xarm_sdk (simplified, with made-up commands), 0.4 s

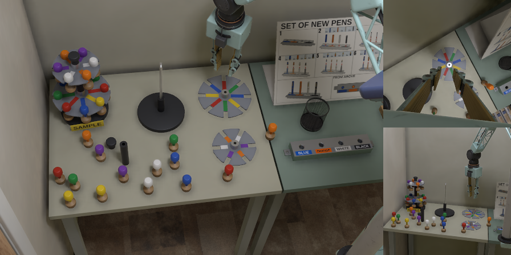R 716 411 955, 7 -5 -100, -61 -79 0, 41. Camera -424 761 2296, 55 -12 -82, -15 -99 5
arm.set_servo_cartesian([715.8, 410.7, 955.1, -179.8, -4.9, -37.8])
arm.set_gripper_position(196)

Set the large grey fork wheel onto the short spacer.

arm.set_servo_cartesian([719.8, 394.4, 870.1, -179.9, -1.0, -48.8])
